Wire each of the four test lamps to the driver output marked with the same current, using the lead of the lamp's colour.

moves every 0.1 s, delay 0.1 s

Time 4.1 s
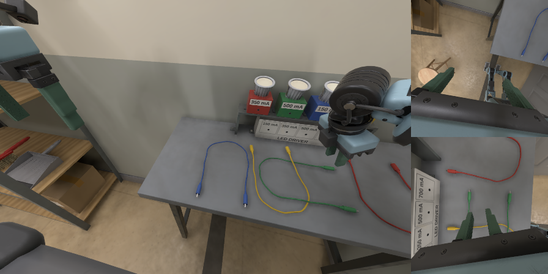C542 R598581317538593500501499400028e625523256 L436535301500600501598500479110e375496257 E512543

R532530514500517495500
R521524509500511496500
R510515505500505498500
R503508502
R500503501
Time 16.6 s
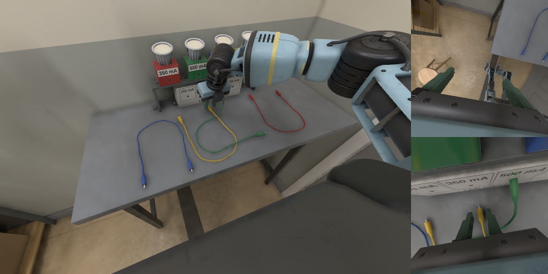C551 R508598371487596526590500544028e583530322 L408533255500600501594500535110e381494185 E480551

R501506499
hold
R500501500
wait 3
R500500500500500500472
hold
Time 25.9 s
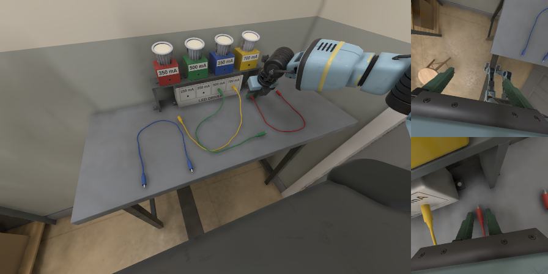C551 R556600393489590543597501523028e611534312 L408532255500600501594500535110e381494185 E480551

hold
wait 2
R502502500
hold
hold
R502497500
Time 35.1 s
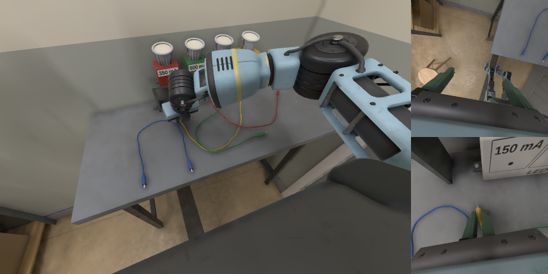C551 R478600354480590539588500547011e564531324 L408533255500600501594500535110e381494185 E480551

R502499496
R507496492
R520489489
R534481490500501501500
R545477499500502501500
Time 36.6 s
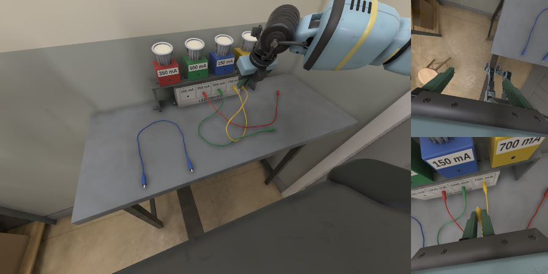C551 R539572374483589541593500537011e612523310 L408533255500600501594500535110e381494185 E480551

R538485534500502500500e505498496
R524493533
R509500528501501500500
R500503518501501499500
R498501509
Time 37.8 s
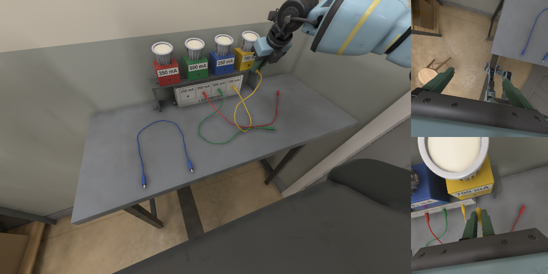C551 R552567392485589543594500534011e612522311 L408533255500600501594500535110e381493185 E480551

R496501506
R497501506
R497500506
R497499506
R498499506
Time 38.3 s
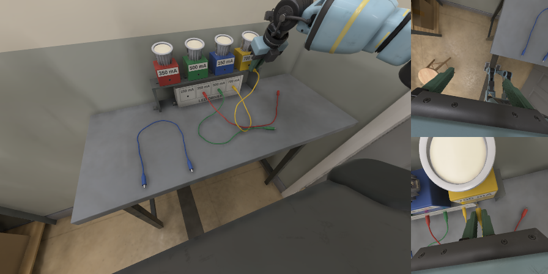C551 R550568395484590542594500535011e608522312 L408533255500600501594500535110e381493185 E480551

R498500506
R498500506
R498500505
R497500506501500500500
R496500508502499501500
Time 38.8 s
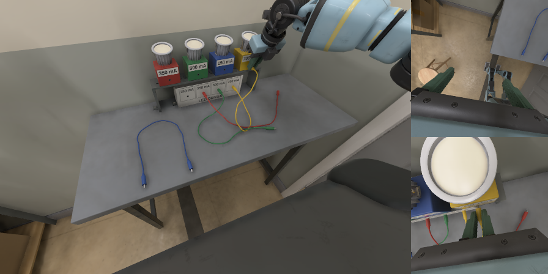C551 R549568398485590541594500535011e605522314 L408533255500600501594500535110e381494185 E480551

R495500508
R495500508
hold
R496500506
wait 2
R497500504501500500500
R499500502
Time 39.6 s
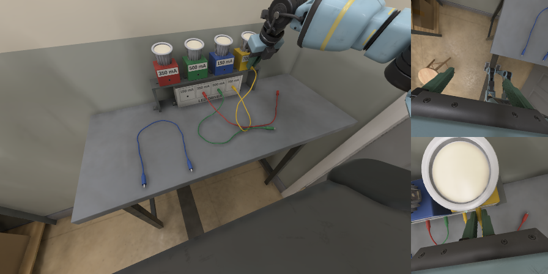C550 R548568400484590541593500536011e603523316 L408532255500600501594500535110e380494186 E480551

R500500500500500501500
R500500499
R500501499500500500500
hold
hold
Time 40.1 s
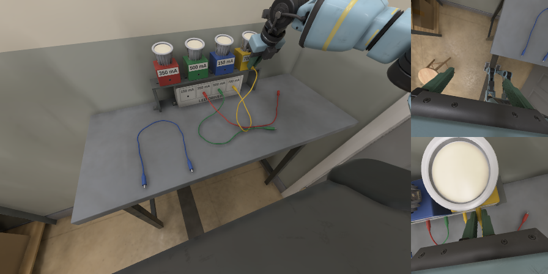C551 R549568399484590542594500535011e604523314 L408533255500600501594500535110e381493185 E480551

R500500499499500500517
hold
hold
hold
hold
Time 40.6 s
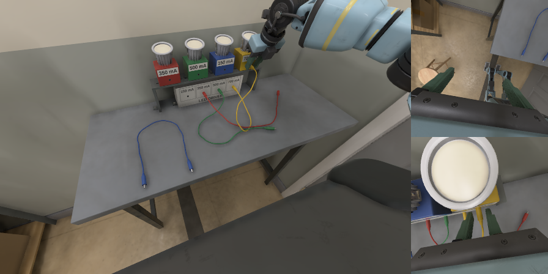C551 R549568399484590541594500535028e604523315 L408533255500600501594500535110e381493185 E480551

hold
R501496498
R501491493500501499500
R497484481500507500500
R491480469500514500500
R482485462501522500500e501483495
R473494460500529500500e488482501
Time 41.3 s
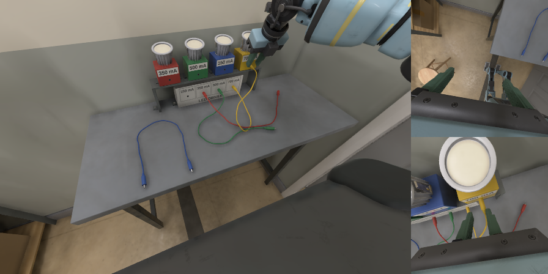C551 R547561391489590542597500525028e607519312 L408533255500600501594500535110e381493185 E480551

R468501461500532500500e478485506
R468504463500532500500e470486509
R467506464500532501500
R467506464500532501500
R466509464500532500500
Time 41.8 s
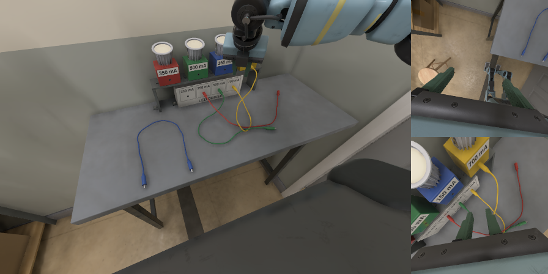C551 R531561370514590542595500469028e595511315 L408532255500600501594500535110e381493185 E480551

R466509464500533501500
R466510465500533501500e452497505
R466511465499533501500e451497502
R465511465500532501500e451495498
R465511466500532501500e452495495
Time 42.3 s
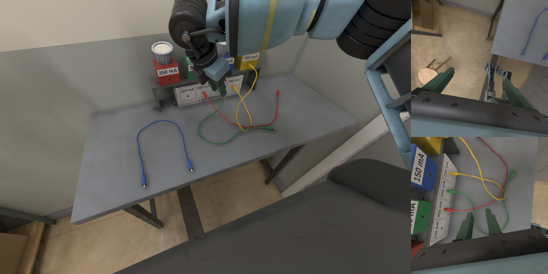C551 R513566350536590526559499419028e569508319 L408532255500600501594500535110e381493185 E480551

R466512466500533500500e454494491
R466512466500533500500e457500491
R466512466500532501500e463507493
R466513466500532501500
R466513466500532501500
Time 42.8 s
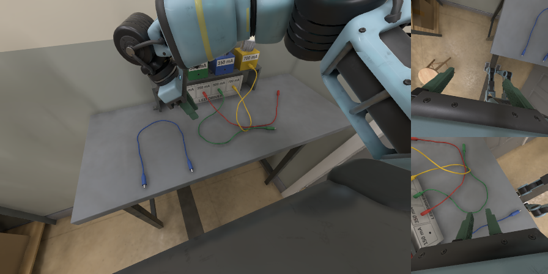C551 R495573331544590500502499400028e545508315 L408532255500600501594500535110e381493185 E480551

R465514466500533501500
R465514466500533501500
R466514466500532500500
R466514467500532500500
R466514467500532501500
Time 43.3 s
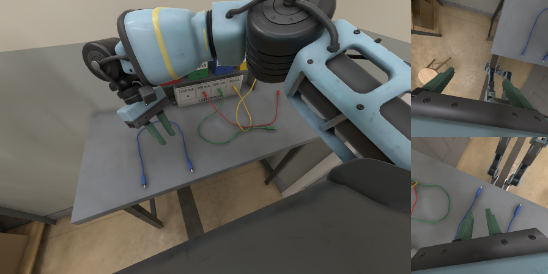C551 R476580312536590474443500418028e530516311 L408532255500600501594500535110e381493185 E480551

R467516468501531501500
R470517470501529500500
R476516476500523500500
R483515484500516501500
R491511492500509501500
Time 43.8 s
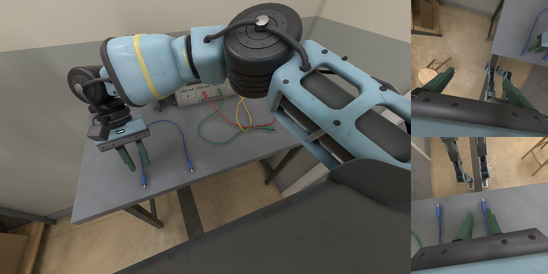C551 R459588295518590460409500459028e524521309 L408532255500600501594500535110e381493185 E480551

R497507498
R500504500
hold
hold
hold
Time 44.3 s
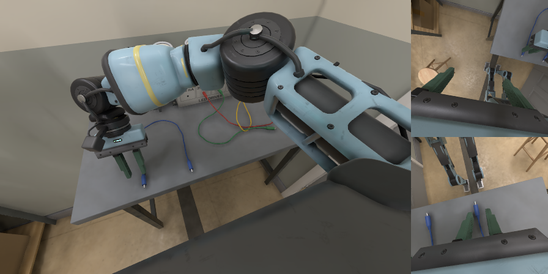C551 R457592293514590458406500467028e523523309 L408532255500600501594500535110e381493185 E480551

hold
R503501499
R505504497500499500500
R506510496
R506514495
R504513497
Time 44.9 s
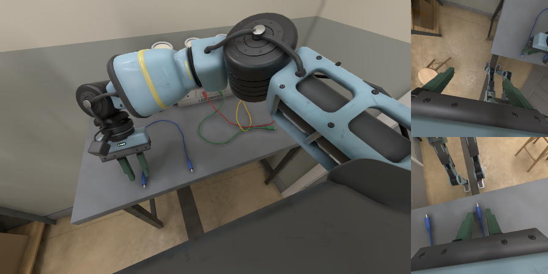C551 R459595291515590459406500466028e525523310 L408532255500600501594500535110e381493185 E480551

R502511499
R501508500
R500505500
hold
hold
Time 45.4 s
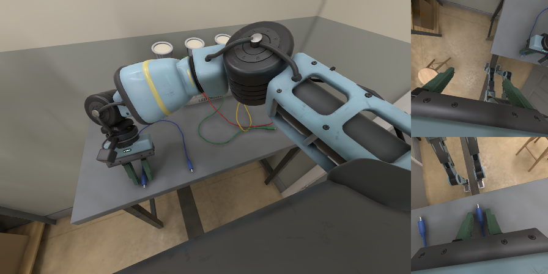C551 R460599291515590459406500466028e525525311 L408532255500600501594500535110e381493185 E480551

hold
hold
hold
R500500500500500500472
hold
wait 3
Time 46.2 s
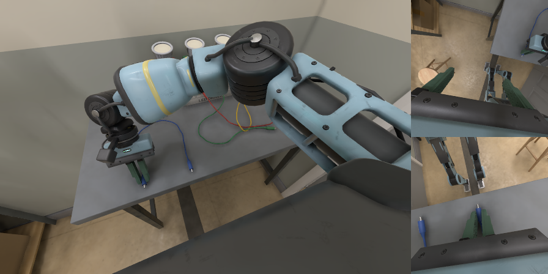C551 R460599291515590459406500466011e525525311 L408532255500600501594500535110e381493185 E480551

hold
R500495501
R501489502500497500500
R504482509500488499500
R508479517500477499500
R511482523500468500500
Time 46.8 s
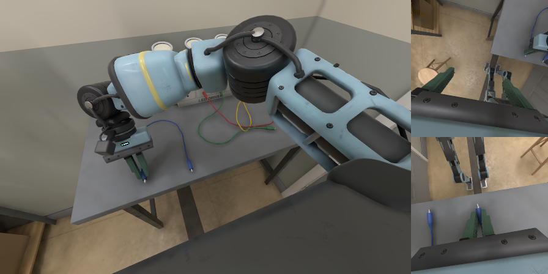C551 R461594294520590461411500454011e525524310 L408532255500600501594500535110e381493185 E480551

R514488526500464500500
R514492528500463499500
R514493528501462499500
R514495528501462500500
R514496528500462500500e503490500
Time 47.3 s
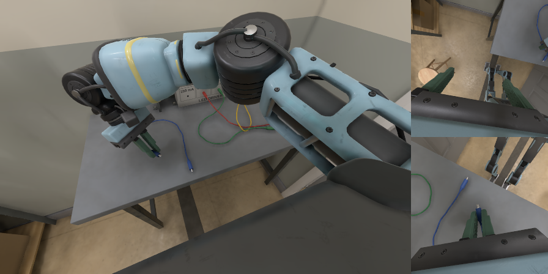C551 R468588309540590483461500408011e521522307 L408532255500600501594500535110e381493185 E480551

R514497528500462499500
R513497528500462499500
R513498528500462500500
R513498529500462500500
R513498529500463500500
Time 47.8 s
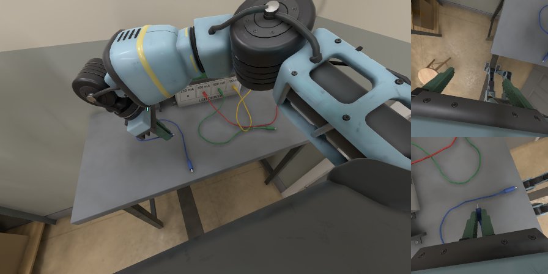C551 R476587324541590514531500405011e526517309 L408532255500600501594500535110e381493185 E480551

R513499529500463499500
R513499529500463499500
R513499529500462500500e534491511
R513499530499462500500e537491510
R513499531500463499500
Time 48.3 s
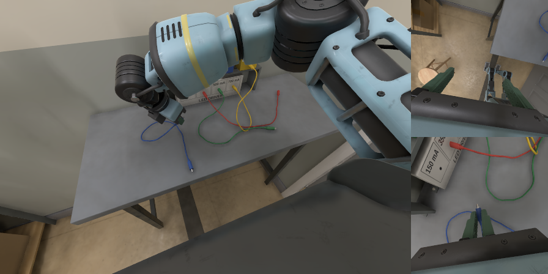C551 R482586340522590538586501449011e542512315 L408532255500600501594500535110e381493185 E480551

R512500532500463499500
R511501533500463500500
R510502535499464500500
R508503535500467499500
R503504533500476499500
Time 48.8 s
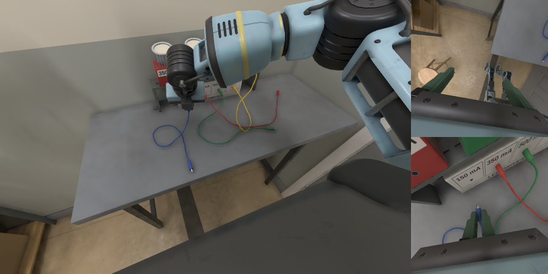C551 R488587359493590542599501516011e563513320 L408533255500600501594500535110e380494185 E480551

R499506528500485500500
R497505518500493500500
R498502509
R498500503
hold
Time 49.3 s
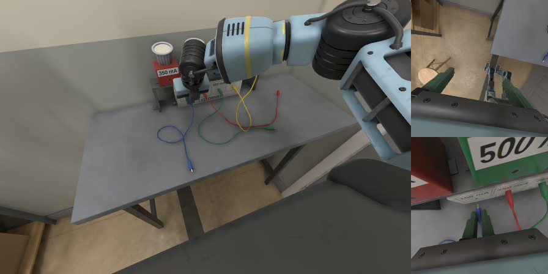C551 R488589369485590540594500535011e567519322 L408533255500600501594500535110e381493185 E480551

hold
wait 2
R500500502
R500501504499499500500
R499501504
R499501504
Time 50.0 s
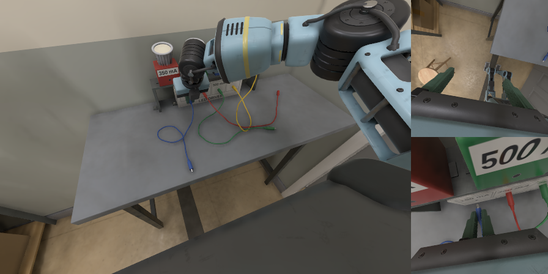C551 R488589370484590540594501535011e566519322 L408533255500600501594500535110e381493185 E480551

R499500505500500499500
R498500506
R498500506
R499500506501500501500
R499499508
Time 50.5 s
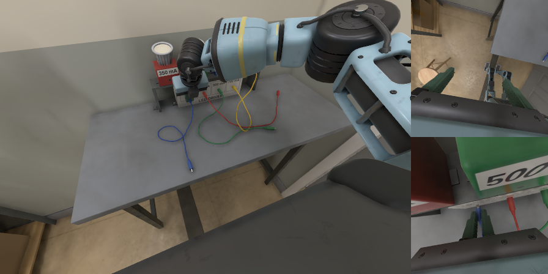C551 R487589373485591539593500536011e564521322 L408533255500600501594500535110e381493185 E480551

R498498510502500501500
R498499511
R497499512
hold
hold
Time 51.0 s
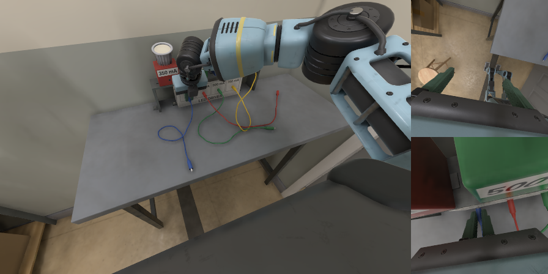C550 R486589375485591539593500536011e563522323 L408532255500600501594500535110e380494186 E480551

hold
R498499510
R499499509
R499499509503500501500
R499499510
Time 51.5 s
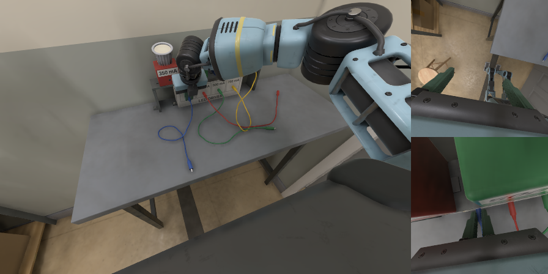C550 R486589376485591539593500536011e563522323 L408533255500600501594500535110e380494186 E480551

hold
hold
R499500506502500501500
R500500503501500500500
R500500500500500500500
R500500499
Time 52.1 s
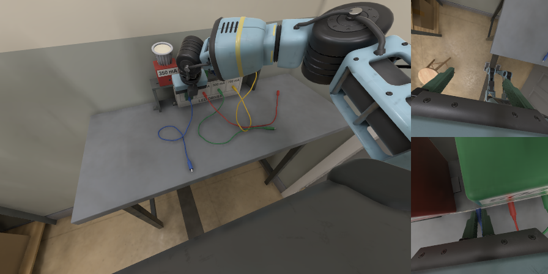C551 R486589375485591539593500536011e563522322 L408533255500600501594500535110e381493185 E480551

R500500498
hold
hold
R500500500500500500500
hold
hold
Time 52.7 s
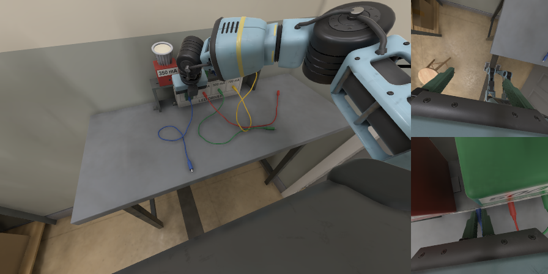C551 R486589375485590540593500536011e563521322 L408533255500600501594500535110e381493185 E480551

hold
R500500499500500500517
hold
hold
hold
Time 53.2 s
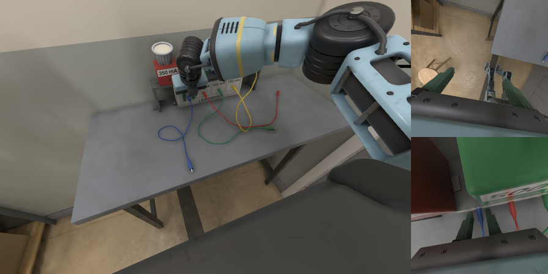C551 R486589375484590540593500536028e563521322 L408533255500600501594500535110e381493185 E480551

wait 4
R500500500499500500500
R499500500
hold
hold
hold
R502497496500500499500
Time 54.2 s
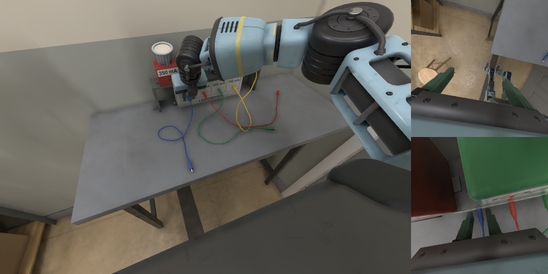C551 R486589375485591539593501536028e563521322 L408533255500600501594500535110e381493185 E480551

R504493490500501499500
R506486480501510500500
R506483470501520500500
R505487466500529500500
R503493466500535500500
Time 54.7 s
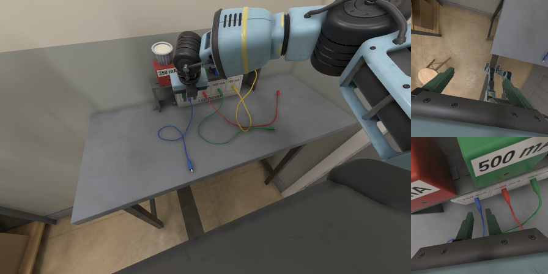C551 R488584366491591541598500521028e565516321 L408533255500600501594500535110e381493185 E480551

R502497468500537501500e476488494
R502498470500538501500e474490493
R502500471500538500500
R501501472500538500500
R500501473500538501500
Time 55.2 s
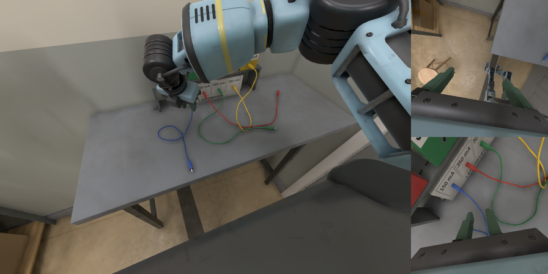C551 R490582349520591538589500454028e553510318 L408532255500600501594500535110e381493185 E480551

R501502474500538500500
R501502474500538500500
R500503474500538500500e485503496
R500504474500537500500
R500504475500537501500
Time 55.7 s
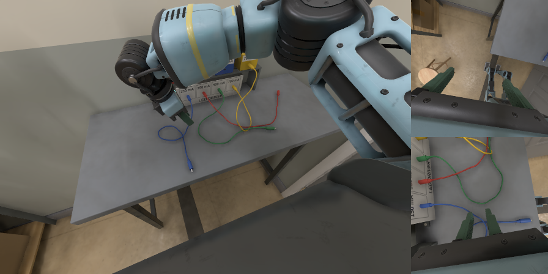C551 R490583335540590515536499407028e542512315 L408532255500600501594500535110e381493185 E480551

R500504475500538501500
R500504475500538500500
R501505474500537500500
R501505475500538500500e509499503
R500505475500538500500
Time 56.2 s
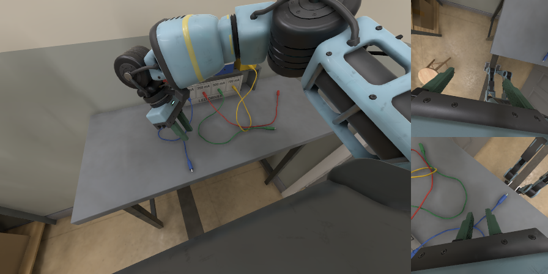C551 R491585321541590485467500406028e542515316 L408533255500600501594500535110e381493185 E480551

R500506475500537500500
R500508476499536501500
R500509478499534501500
R500510482500528500500
R500511487500520500500
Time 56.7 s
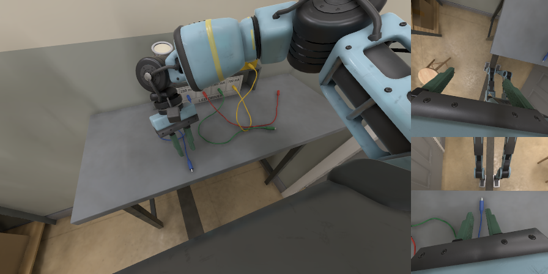C551 R491588307522590462414499449028e552514319 L408532255500600501594500535110e381493185 E480551

R500510493500511500500
R500507498
R500503500
hold
hold
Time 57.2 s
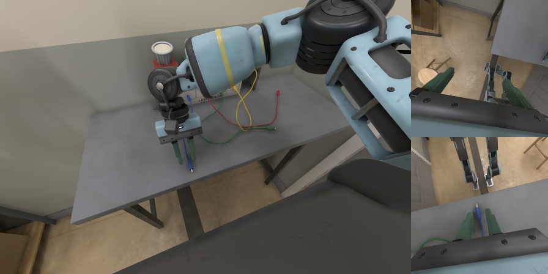C551 R491592303515590459406500466028e555515320 L408532255500600501594500535110e381493185 E480551

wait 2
R502505499
R504511499
R504515500e498504501
R503515500
R501511500
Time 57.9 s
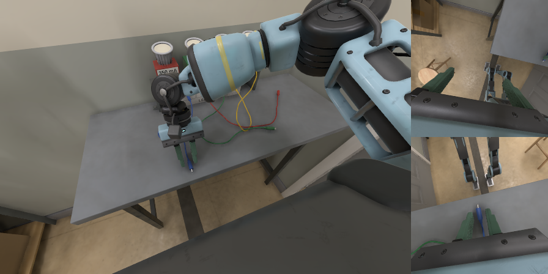C551 R492596303515590459406500466028e555516320 L408532255500600501594500535110e381493185 E480551

R500506500
R500502500
hold
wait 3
R500501500499500500472
hold
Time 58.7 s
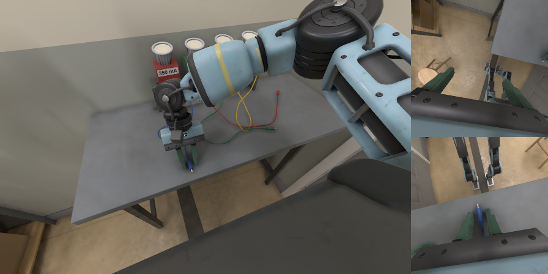C551 R492599303515590459406500466028e555518320 L408532255500600501594500535110e381493185 E480551

hold
hold
hold
hold
R499501499
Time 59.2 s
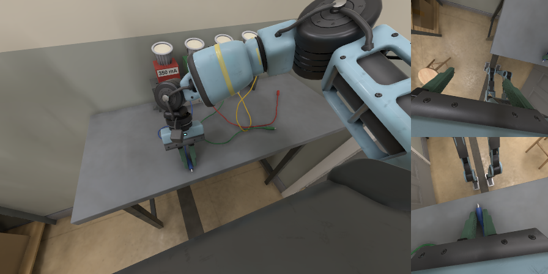C551 R492599303515590458406500466012e555518321 L408532255500600501594500535110e381493185 E480551

hold
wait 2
R500496499500500500500
R501490501500498499500
R504479508500489499500
R508472515500479500500
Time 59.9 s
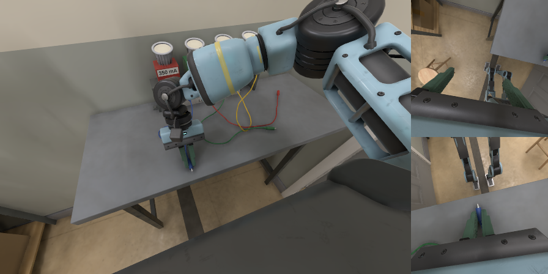C551 R493597303516590458406500465011e555517320 L408532255500600501594500535110e381493185 E480551

R512472521501472500500
R515476524500467500500
R515479525500465499500
R515480526500465499500
R515482526500465499500e501488496
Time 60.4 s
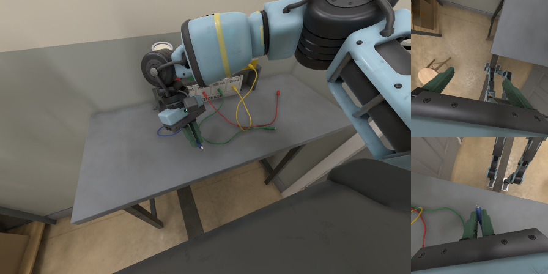C551 R499584315534590472437500422011e554512319 L408532255500600501594500535110e381493185 E480551

R515484526500465500500
R515485526501464500500
R515485526500464500500
R515485527500465500500
R515485527500465499500
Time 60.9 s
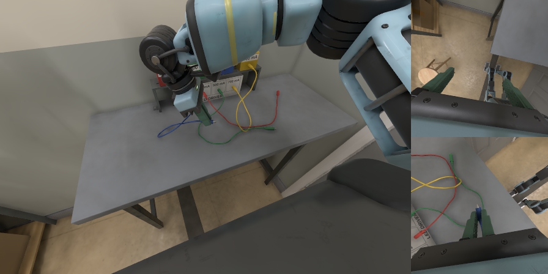C551 R507575329543590500500500400011e558507318 L408533255500600501594500535110e381494185 E480551

R515486526500464499500e523490497
R515486526500465500500e528491497
R515487526500465500500e532494497
R515487527500465500500e534497497
R515489528500465499500e535501497
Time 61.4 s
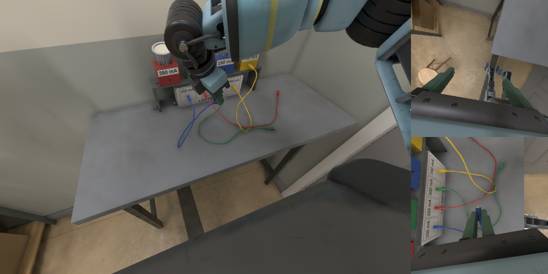C551 R515567344534590527562501422011e572503316 L408532255500600501594500535110e381493185 E480551

R514489528500465499500e536503496
R513491528499464499500e536506495
R513491529499464500500e536508494
R514493531500465500500
R513496533500465500500
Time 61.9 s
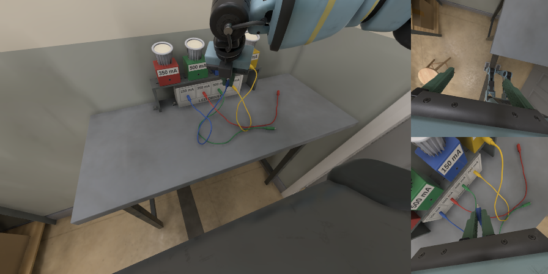C551 R523562360509590542597500478011e591505314 L408533255500600501594500535110e381494185 E480551

R510502535500467499500
R507508535500471499500
R502515529500480499500
R498518522500490500500
R497514513
